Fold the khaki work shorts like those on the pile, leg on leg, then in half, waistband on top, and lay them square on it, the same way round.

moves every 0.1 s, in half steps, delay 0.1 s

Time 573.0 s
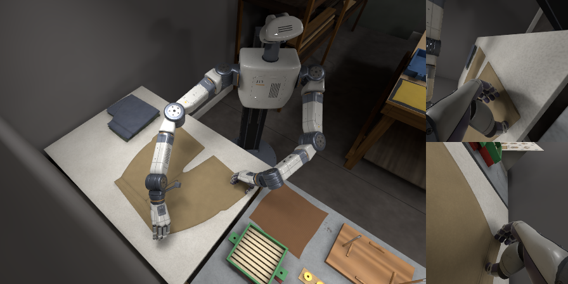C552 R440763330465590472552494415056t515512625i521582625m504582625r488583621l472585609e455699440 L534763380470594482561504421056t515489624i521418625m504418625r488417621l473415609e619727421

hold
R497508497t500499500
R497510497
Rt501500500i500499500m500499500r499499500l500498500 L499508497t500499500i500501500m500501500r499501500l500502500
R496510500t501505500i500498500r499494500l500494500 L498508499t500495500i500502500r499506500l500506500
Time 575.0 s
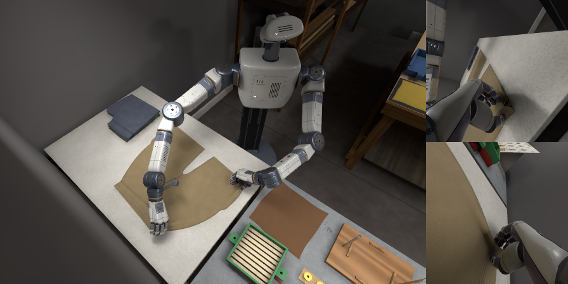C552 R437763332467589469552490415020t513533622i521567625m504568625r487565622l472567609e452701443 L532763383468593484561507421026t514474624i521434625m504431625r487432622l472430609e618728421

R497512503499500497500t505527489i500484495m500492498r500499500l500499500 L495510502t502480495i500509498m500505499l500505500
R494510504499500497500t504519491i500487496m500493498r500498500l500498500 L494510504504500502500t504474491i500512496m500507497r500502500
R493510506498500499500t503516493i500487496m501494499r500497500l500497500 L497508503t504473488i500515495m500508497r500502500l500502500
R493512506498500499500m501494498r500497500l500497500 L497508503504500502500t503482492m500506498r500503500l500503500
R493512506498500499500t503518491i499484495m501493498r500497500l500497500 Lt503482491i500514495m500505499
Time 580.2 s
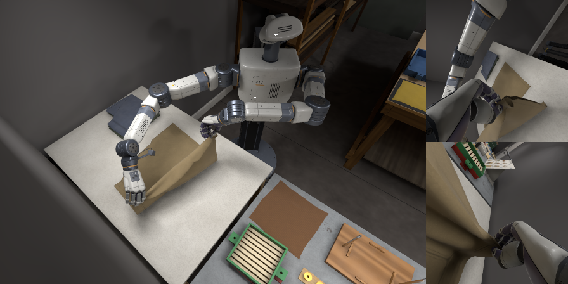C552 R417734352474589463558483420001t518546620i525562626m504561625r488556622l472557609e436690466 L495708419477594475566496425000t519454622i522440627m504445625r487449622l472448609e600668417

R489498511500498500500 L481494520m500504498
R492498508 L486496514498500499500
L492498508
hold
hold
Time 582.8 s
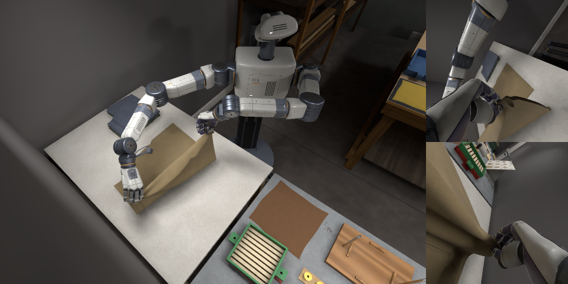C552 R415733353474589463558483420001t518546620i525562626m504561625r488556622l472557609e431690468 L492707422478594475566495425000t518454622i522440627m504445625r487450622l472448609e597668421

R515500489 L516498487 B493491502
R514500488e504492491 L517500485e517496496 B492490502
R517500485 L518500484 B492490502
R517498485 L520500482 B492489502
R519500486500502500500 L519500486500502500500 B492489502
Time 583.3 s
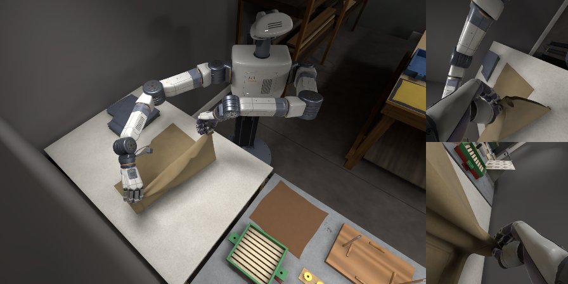C552 R416733354475589462559483421001t518546620i525562626m504561625r488556622l472557609e428689469 L492707422478594474567495426000t518454622i522440627m504445625r487450622l472448609e596668424

R517500485 L520500482 B491488502
R520500484 L522500483 B490488502
R520500484 L523498481 B490488502
R522500483 L523498481 B490487502
R520500482499502502500 L524500480500502500500 B490487502
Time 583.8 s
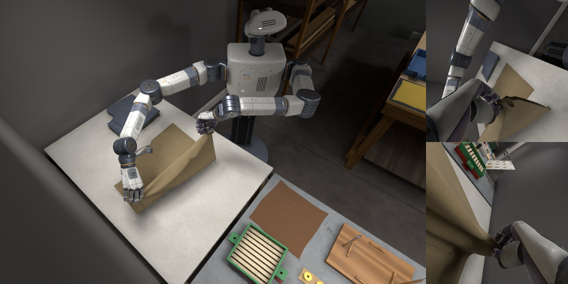C552 R415733354475589463559483421001t518546620i525562626m504561625r488556622l472557609e424689470 L492707422478594474567495426000t518454622i522440627m504445625r487450622l472448609e595670428

R519500480 L524500480 B489487502
R520498482 L524500480 B489486503
R522498483 L526498480 B489486503
R521500481500502500500 L524500478e516498498 B489486503
R521500481 L524498478500502500500 B489486502
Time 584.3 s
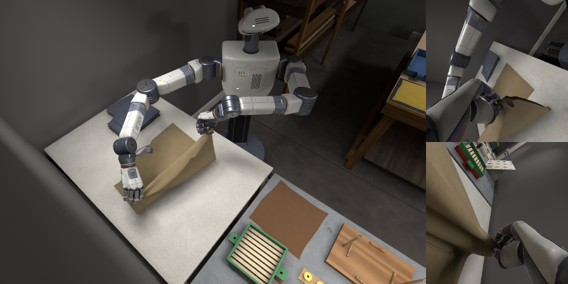C552 R415733354474589462559484421001t518546620i525562626m504561625r488556622l472557609e420688470 L492707422478594474567496426000t518454622i522440627m504445625r487450622l472448609e594671434

R521498481 L524500478 B489486502
R523500481 L524500478 B488486502
R524500480498502499500 L527500477 B488486503
R524500480 L526498478 B488485503
R522500479 L524498478500502500500 B489485503
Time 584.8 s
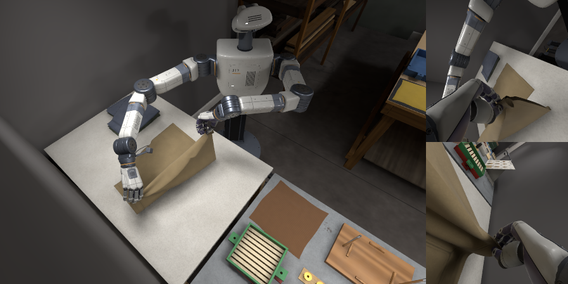C552 R415733354474589462558483420001t518546620i525562626m504561625r488556622l472557609e417688471 L492707422478594474567496426000t518454622i522440627m504445625r487450622l472448609e592672440

R521502481e517492479 L525500476e508504497 B488486502
R521502481 L524500478501502498500e511498500 B488486502
R523498481500502500500 L526500478 B489486502
R521496481 L524498478 B489486503
R519500480 L523500477 B488487503
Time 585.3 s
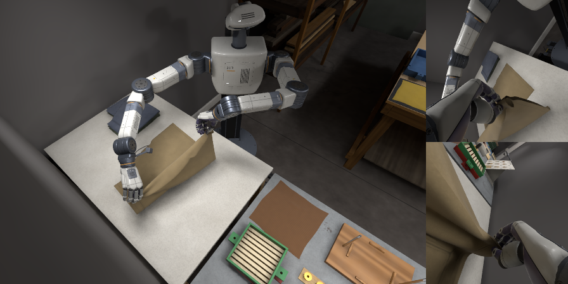C552 R415733354475589462558483420001t518546620i525562626m504561625r488556622l472557609e414687471 L492707422478594475567495425000t518454622i522440627m504445625r487450622l472448609e588673446

R521500481 L524500478500502500500 B488487502
R520498482 L526500480 B489487502
R520498482500502500500 L521500481 B490487502
R519502480 L520500478 B490487503
R519502480 L522500479 B490488502
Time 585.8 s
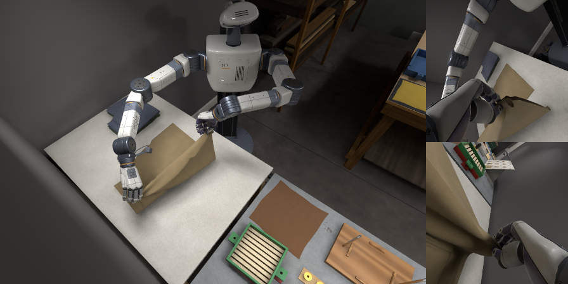C552 R415733354475589462558483420001t518546620i525562626m504561625r488556622l472557609e413687471 L492707422478594475566495425000t518454622i522440627m504445625r487450622l472448609e585674452

R518500484 L521498481 B490489502
R519498486 L522498483500502500500 B490489502
R517498485499502502500 L520498482 B490489502
R515500485 L516500483 B491489502
R515500485 L515500485 B492490502
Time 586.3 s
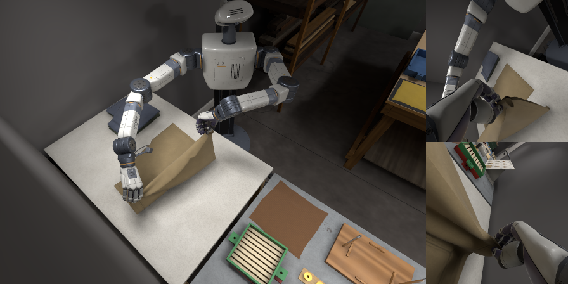C552 R415733354474589462558483420001t518546620i525562626m504561625r488556622l472557609e412688471 L492707422478594475566496425000t518454622i522440627m504445625r487450622l472448609e581675457

R512500486 L516500483 B492491502
R514500486 L518500484e507496503 B492491501
R514498486 L516500487e507494503 B493491501
R512502488500502500500 L514500488498502499500 B493492501
R509502489 L512498488 B494493502
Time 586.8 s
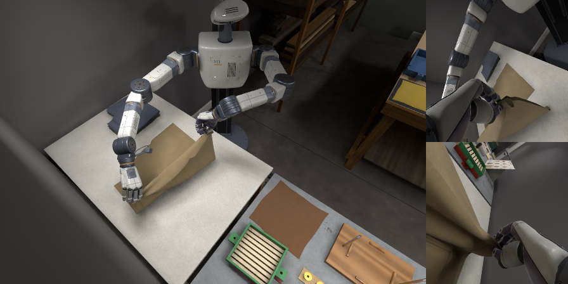C552 R414733354474589462558483420001t518546620i525562626m504561625r488556622l472557609e413688471 L491707422478594475566495425000t518454622i522440627m504445625r487450622l472448609e578675461

R510500491 L514500488 B494494502
R510498491 L511498489 B495494501
R509500493 L510500491 B496495500
R505502493 L506498492 B496495501
R505502493 L507500494 B496496501
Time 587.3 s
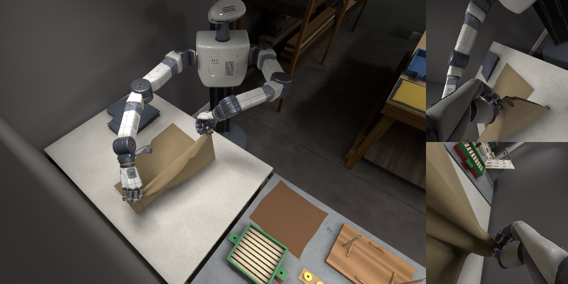C552 R414733354474589462558483420001t518546620i525562626m504561625r488556622l472557609e413689471 L491707422478594474566495425000t518454622i522440627m504445625r487450622l472448609e576675464

R507498494 L506498496 B497496501
R503498497 L506500496 B498498500
R503500497 B498498500
L503500497
hold
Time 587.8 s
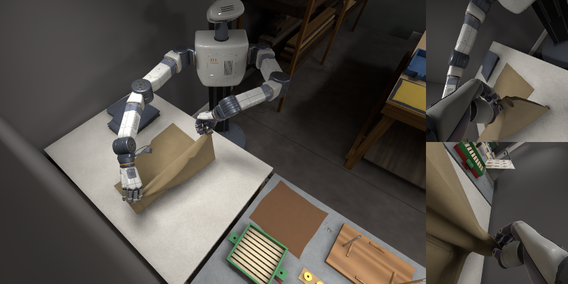C552 R414733354474589462558483420001t518546620i525562626m504561625r488556622l472557609e414689471 L491707422478594474566495425000t518454622i522440627m504445625r487450622l472448609e574675465

hold
hold
hold
hold
hold
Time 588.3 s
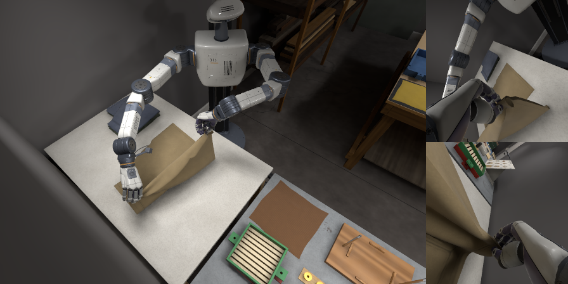C552 R414733354474589462558483420001t518546620i525562626m504561625r488556622l472557609e414689471 L491707422478594474566495425000t518454622i522440627m504445625r487450622l472448609e575675465

hold
hold
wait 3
R504494502498500499500 L499492508
R507488505 L498486516499498502500
R502488510498498499500 L491486522
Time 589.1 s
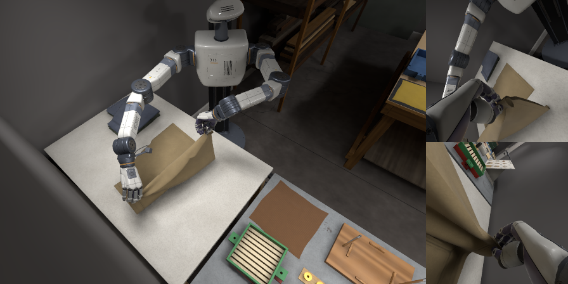C552 R415732354474589462558482421001t518546620i525562626m504561625r488556622l472557609e412688472 L491706423478594474567495426000t518454622i522440627m504445625r487450622l472448609e576675465

R492492514 L481492525
R485498515498498499500 L471498529498498499500
R480500516 L465500533
R479502519500498500500 L462502539499498497500
R478500521500496500500 L461504542498498499500
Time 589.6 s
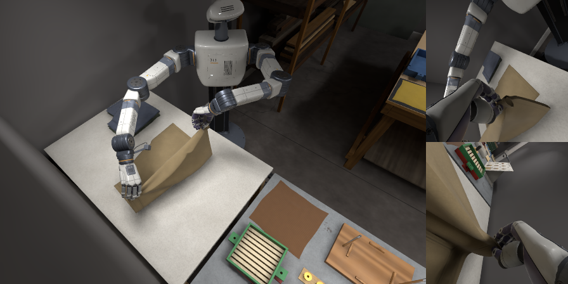C552 R412732358475588460559481421001t518546620i525562626m504562625r488556622l472557609e406688476 L485705429479594473568494427000t518454622i522440627m504445625r487450622l472448609e575674465

R477502523 L458508543498498499500e488486502
R475506524 L456512544498498499500e487488501
R474508526500498500500 L452514547497496497500
R472510525500496500500 L449518550
R474512526500496500500 L449524550497498497500
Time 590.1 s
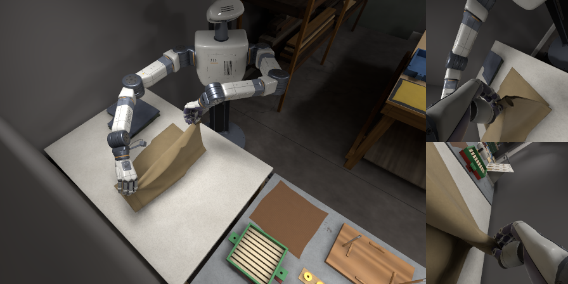C552 R406733364476588460561481423001t518546620i525562626m504562625r488556622l472557609e399689482 L474708441482594470570491429000t518454622i522440627m504445625r487450622l472448609e571672466

R472514525498496499500 L451530551498498499500
R474516526 L451534551496496498500
R471520527500496500500 L451538549496496498500t499486494i499517494m500505498e470498500
R475522524t502524487 L452542547497496497500t500482491i498519493m500506497e462496502
R475524524501496498500 L456546544t500479489i498521492m501507497e467502501
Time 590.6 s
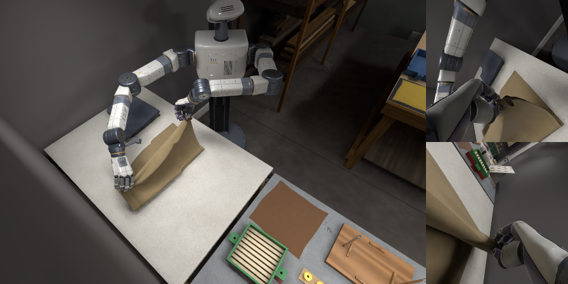C552 R400737370477588458563481425001t518546620i525562626m504561625r488556622l472557609e393691488 L463716452484593468571488431000t518454622i522440627m504446625r487450622l472448609e563672466

R478526521 L459552541499498497500t501475487i498523491m501507496r500501500
R478526521498496499500 L462552539498498499500t502473484i499525489m501508496
R482528518 L466556536496496498500t502474485i500524490m500507496
R482528518500496500500 L470554531496496498500t502473484i499526489m500508496e472530499
R485528515 L473556528497498497500t502472483e470544498
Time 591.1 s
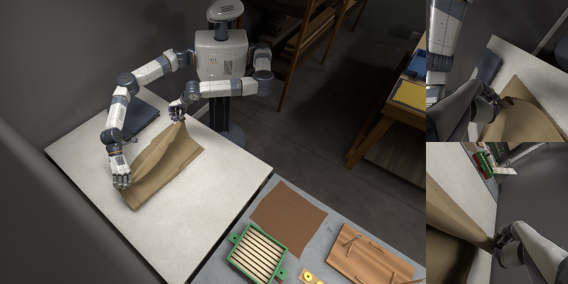C552 R395743375479588457565480427001t518546620i525563626m504561625r488556622l472557609e389695493 L453729462487593465573485433000t517453622i518439627m504447624r487451622l472448609e555675466

R486528514 L477556525t503472483e473560497
R487528510 L481552520499500497500t500475486i498525490l500501500e478550500
R490524509 L483550519498500499500t499482491i497521492m501503499e480550500
R492524510e497508503 L486548514496500498500t498486494i497518493m501501499e484546502
R492522508498500499500 L488544512t498490496i499516495m501500500e486540503
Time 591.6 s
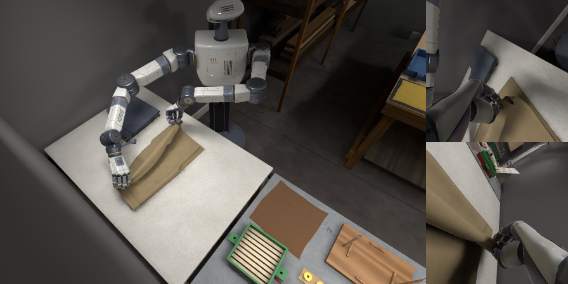C552 R392750378480588457566480428001t518546620i525563626m504561625r488556622l472557609e388698495 L448742467489593464573483434000t519453622i522439627m504449624r487451622l472449609e550688466

R494520504 L492538508t498488495i498517494m500501499e488542504
R497518503 L493532506499500497500t498489495e491544505
R499512502 L496526505i499517494
R499512502 L498522506
hold
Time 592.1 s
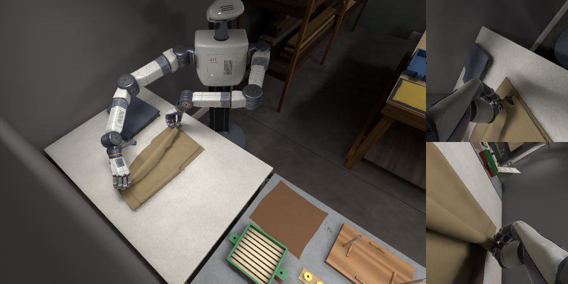C552 R391754379480588457566479428001t518546620i525563626m504561625r488556622l472557609e388700495 L446750469490592463572481434000t519453622i521439627m504449624r487451622l472449609e547696467

L499504502
R502500501
hold
hold
hold
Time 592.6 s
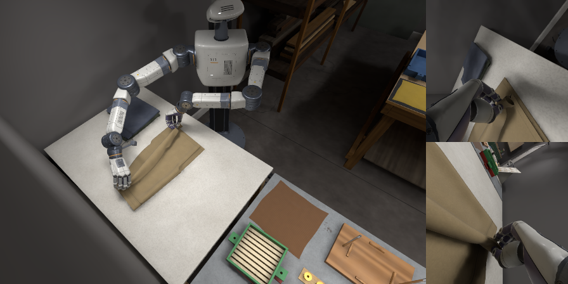C552 R391755379480588457566479428001t518546620i525563626m504561625r488556622l472557609e388700495 L446751469490592463572481434000t519453622i522439627m504448624r487451622l472449609e547697467

R501498498 L504494495
R504494495 L511488489
R508492492 L518482484
R510490491 L521478481501502503500
R511488489 L525472476
R512486486500502500500 L529468471
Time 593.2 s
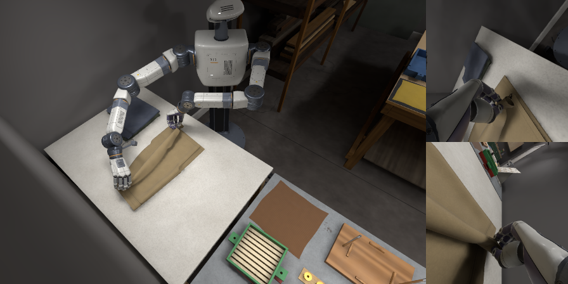C552 R392753378480588457566479428001t518546620i525563626m504561625r488556622l472557609e389699494 L449747466489592463572482433000t519453622i522439627m504448624r487451622l472449609e552695466

R515486485 L533466466502500501500
R518484484502502501500 L536462465
R518482484 L539458462502502501500
R518480482 L539456462501502503500
R518482482500502500500 L542456461
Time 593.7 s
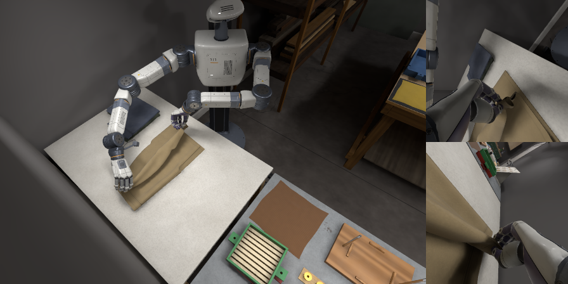C552 R396749374479588458565480427001t518546620i525563626m504561625r488556622l472557609e391697490 L458738457488593465572483432000t519453622i522439627m504448624r487451622l472449609e560693464

R519480480 L541454459501502503500
R519480480 L544454457502502501500
R519482480500502500500 L544454457504502502500e533478499
R521480481 L543454459
R518480482 L543454459502500501500
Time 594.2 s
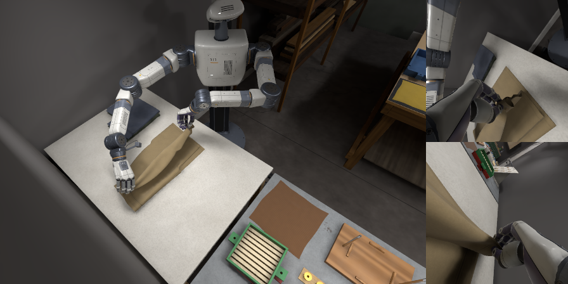C552 R401745369479588458564480426001t518546620i525563626m504561625r488556622l472557609e395695486 L468727447485593466571486431000t519453622i522439627m504448624r487451622l472449609e569688464

R518482482 L538456461501500503500
R516484483502502501500 L537460463501502503500
R517484485 L533464466
R514486486 L532466470502502501500
R512486488 L528470475
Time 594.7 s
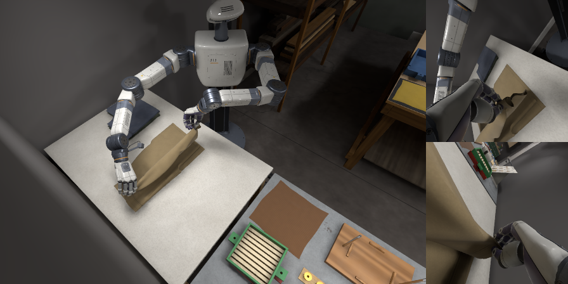C552 R405740365478589459563481425001t518546620i525563626m504561625r488556622l472557609e399693482 L477717438484593468570488430000t519453622i522439627m504448624r487451622l472449609e573685464

R511488489e512488488 L524474478
R508490492499502502500 L518480482500500500500
R505494493 L514484486
R504496495 L508490492
hold
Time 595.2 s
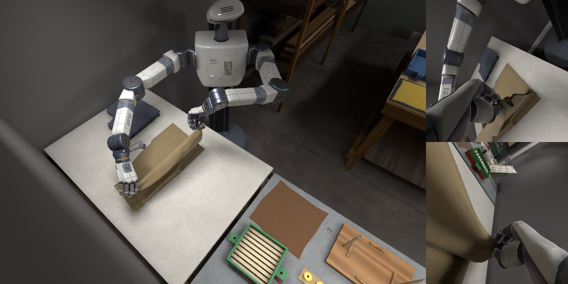C552 R407738363477588459563481425001t518546620i525563626m504561625r488556622l472557609e401691480 L482712433483593468570489429000t519453622i522439627m504448624r487451622l472449609e574684464

Lm501502499
hold
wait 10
R501496498 L502494501
R503494499 L503490497502500501500
R504488495l500499500 L506484496e502488501
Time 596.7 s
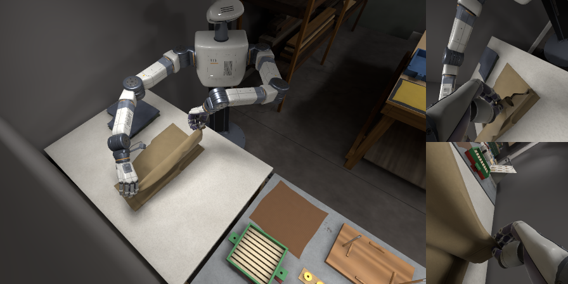C552 R407738362477588459563481425001t518546620i525563626m504561625r488556622l472557609e401691480 L482711433483593468570489430000t519453622i522439627m504448624r487451622l472449609e574684464

R504486495 L507480494e502484501
R507482494 L507476494
R506484496 L509476493
R505484493500502500500 L509476493501500503500
R505484493 L508478492
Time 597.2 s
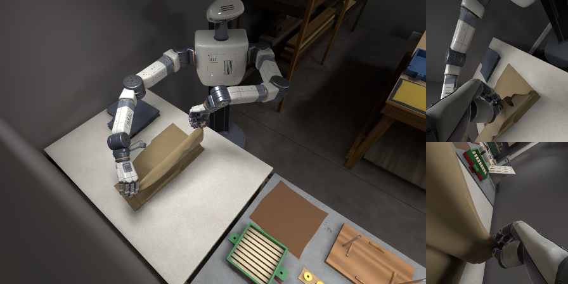C552 R409734361477588459563481425001t518546620i525563626m504561625r488556622l472556609e402689479 L484706432483594469570490429000t519453622i522439627m504448624r487451622l472449609e575680465

R505486493 L507482494
R503492497 L504486495
R501496498 L503492499
hold
hold
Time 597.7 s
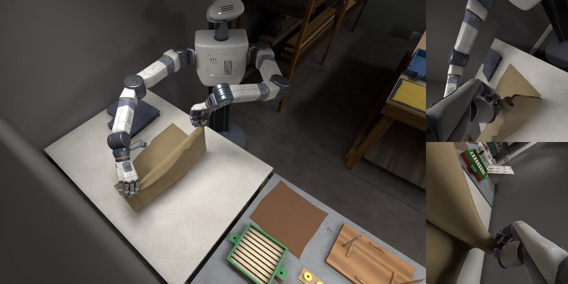C552 R410732360477588459562481424001t518546621i525563626m504561625r488556622l472556609e403688478 L485703430482593470570491429000t519453622i522439627m504448624r487451622l472449609e574679465

hold
Lt498487495i498518494
Lt499484492i498520493m500504498
Lt498489495i498517494m500502499
Lr500501500
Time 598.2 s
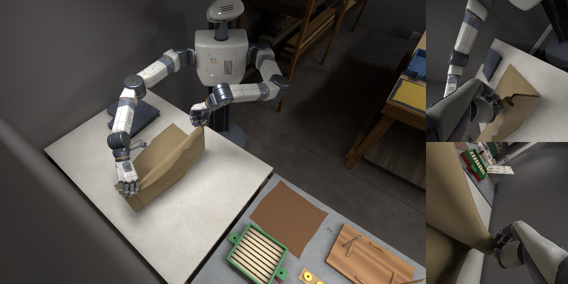C552 R410732360477588459562481424001t518546621i525563626m504561625r488556622l472556609e403688478 L485703430482593470570491429000t519453622i521439628m504448624r487451622l472449609e574679465

Lm500502499
hold
hold
hold
hold
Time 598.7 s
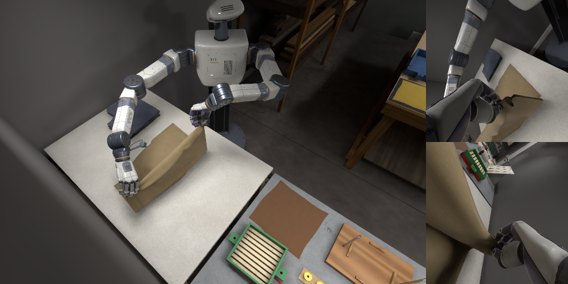C552 R410732360477588459562481424001t518546621i525563626m504561625r488556622l472556609e403688478 L485703430482593470570491429000t518453622i521439627m504448624r487452622l472449609e574679465

hold
hold
hold
hold
hold
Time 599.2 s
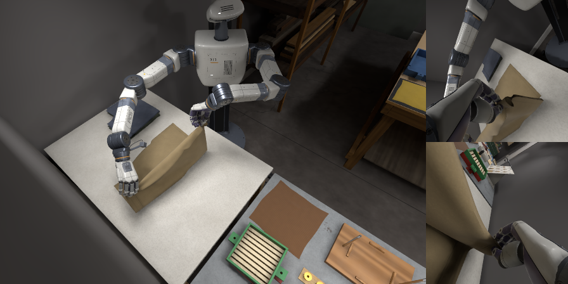C552 R409732360477588459562481424001t518546621i525563626m504561625r488556622l472556609e403688478 L485703430482593470570491429000t518453622i521439627m504448624r487452622l472449609e574679465

hold
hold
hold
hold
R497500501 L497500503500502500500
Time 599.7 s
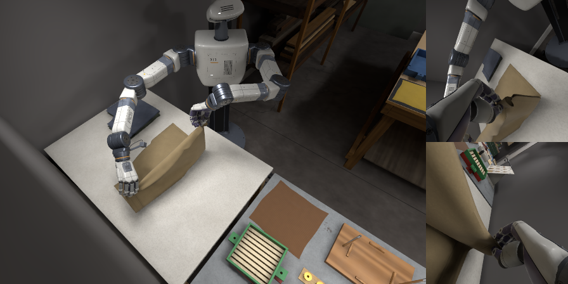C552 R409732360477588459562481424001t518546621i525563626m504561625r488556622l472556609e403688478 L485703430482593470570491429000t518453622i521439627m504448624r487452622l472449609e574679465

R496502505 L492502508499502497500
R493504506 L488506514
R492506508 L483508519
R490506509 L481512520
R489508511 L480514522t499487494i500518493m501503498
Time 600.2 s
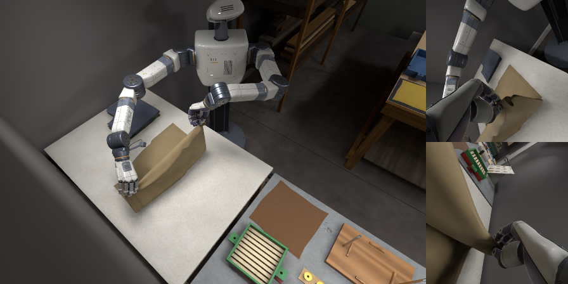C552 R408733362477588459562481424001t518546621i525563626m504561625r488556622l472556609e401688480 L482705434483594469569490429000t518453622i521439627m504448624r487452622l472449609e573680464

R487508510498498499500 L479516524498498499500t499488495i500517494m501502499
R488508512 L478518526t499487495i499518494m500503499
R486510512 L477522525e496502500
R486510514 L476528527t498483492i498520493m500504498
R486512512501498498500 L476530527498498499500t498486494i498519493r500501500l500501500
